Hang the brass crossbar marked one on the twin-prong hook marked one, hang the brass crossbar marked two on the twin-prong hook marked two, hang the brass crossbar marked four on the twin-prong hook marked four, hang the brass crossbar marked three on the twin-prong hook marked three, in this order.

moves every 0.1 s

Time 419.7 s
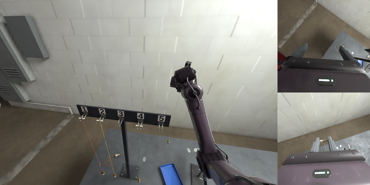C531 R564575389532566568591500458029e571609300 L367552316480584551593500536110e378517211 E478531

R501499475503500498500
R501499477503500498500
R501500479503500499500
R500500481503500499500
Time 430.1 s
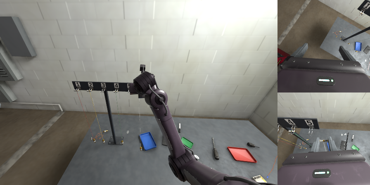C531 R498575380493565576600500509029e543611302 L367552316480584551593500536110e379517211 E478531

R452499484499499500500e484486512
R451500490498501500500
R451499494498503500500
R453499497498504501500
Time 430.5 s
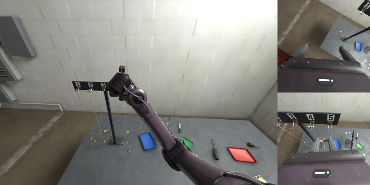C531 R476575375495567574600499507029e536603309 L367552316480584551593500536110e379517211 E478531

R457499500498505501500
R461499502498505501500
R465499504498505500500
R469499506498504500500
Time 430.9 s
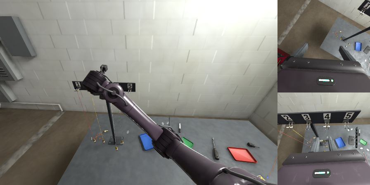C531 R458576377501569572600499499029e525592313 L367552316480584551593500536110e379517211 E478531

R472498507498504501500
R476499507498503501500
R479499507499502501500
R484499506499502501500
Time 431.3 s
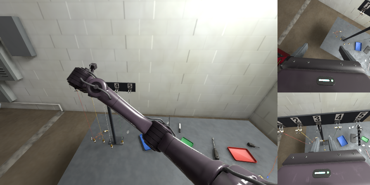C531 R446576380505571570600499493029e516583314 L367552316480584551593500536110e379517211 E478531

R489498504
R495499501
R500499499
R502499499
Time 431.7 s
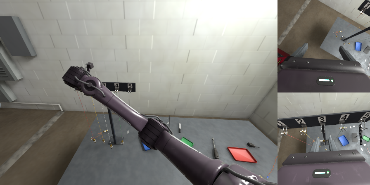C531 R442575382505572569600500492029e513580314 L368552316480584551593500536110e379517211 E478531

hold
hold
hold
hold
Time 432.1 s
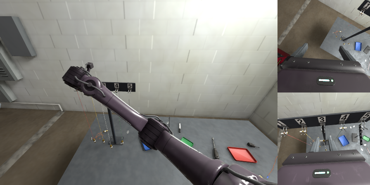C531 R442575382505572569600500493029e513580314 L367552316480584551593500536110e379517211 E478531

hold
hold
R503499502
R503499504
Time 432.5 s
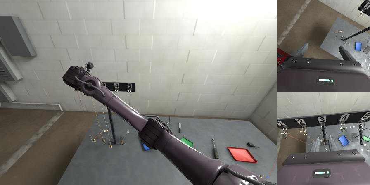C531 R442576382505572569600500493029e513579314 L367552316480584551593500536110e379517211 E478531

R502499506
R502499507
R502499507
R502499507
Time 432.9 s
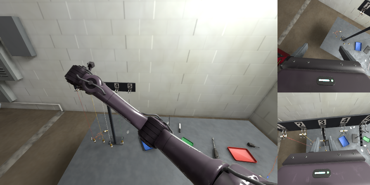C531 R442576386506572569600500492029e513578314 L367552316480584551593500536110e379517211 E478531

R502499507
R503499507
R503498507
R503499507
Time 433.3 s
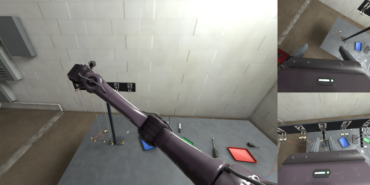C531 R443576389505572569600500492029e513576314 L367552316480584551593500536110e379517210 E478531

R502500507
R503500507
R503501507
R503505507
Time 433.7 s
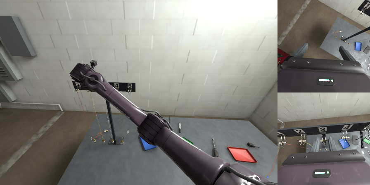C531 R443576393505572569600500492029e512575315 L367552316480584551593500536110e379517210 E478531

R502506506
R502506505
R503505502
R503503500
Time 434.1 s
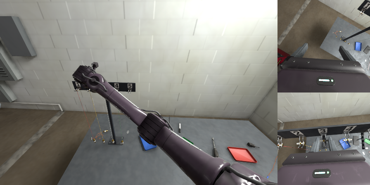C531 R443579395505572569600500492029e513575315 L367552316480584551593500536110e379517210 E478531

R502501499
hold
R502499498
hold
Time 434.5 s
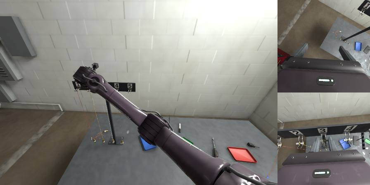C531 R443580396505572569600500493029e513575315 L367552316480584551593500536110e379517210 E478531

hold
hold
R503498499
R504498499
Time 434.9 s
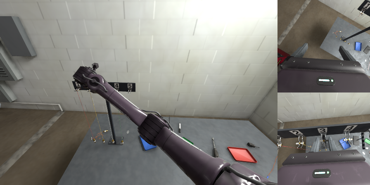C531 R443580396505572569600500493029e513575315 L367552316480584551593500536110e379517210 E478531

hold
hold
hold
hold
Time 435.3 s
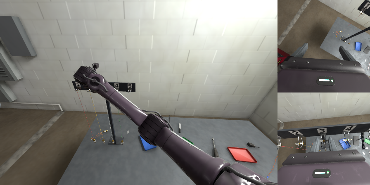C531 R443580396505572569600500492029e513575315 L367552316480584551593500536110e379517210 E478531

R502499498500500500517
hold
hold
R502499499
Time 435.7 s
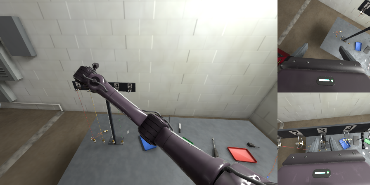C531 R443580395505572569600500492043e513575315 L367552316480584551593500536110e379517210 E478531

hold
hold
R502499499500500500504
R502497496
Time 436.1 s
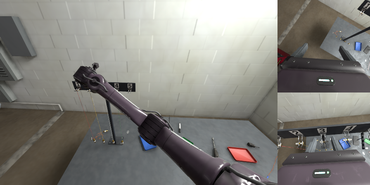C531 R443580396506572569600500492050e513575315 L367552316480584551593500536110e379517210 E478531

R502494493500500501508
R502488486
R502484478500500500517
R500485472
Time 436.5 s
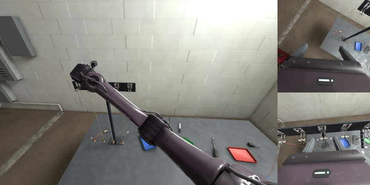C531 R443575390505572569600500493072e513576314 L367552316480584551593500536110e379517210 E478531

R500490469500500500523
R500495467
R500498467500500500521
R500500470
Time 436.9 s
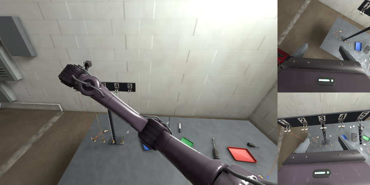C531 R442572376505572570600500493108e513580313 L367552316480584551593500536110e379517211 E478531

R501500475
R501500481
R501499488
R502499494
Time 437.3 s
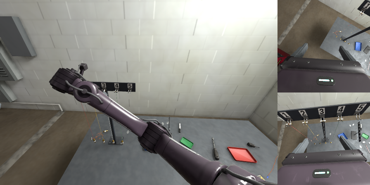C531 R441572368505572570600500493110e513583312 L367552316480584551593500536110e379517211 E478531

hold
R502500499
hold
hold
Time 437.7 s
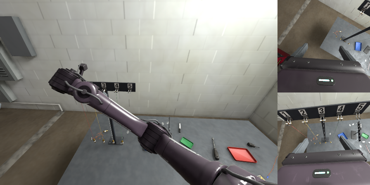C531 R441573367505572569600500493110e513583312 L367552316480584551593500536110e379517211 E478531

hold
hold
hold
hold
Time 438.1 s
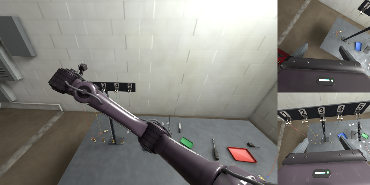C531 R441573367505572569600500493110e513583312 L367552316480584551593500536110e379517211 E478531

hold
hold
hold
hold
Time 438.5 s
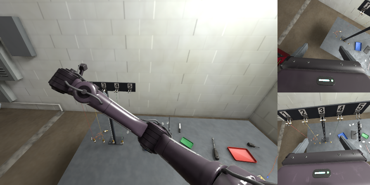C531 R441573367505572569600500493110e513583312 L367552316480584551593500536110e379517211 E478531

done
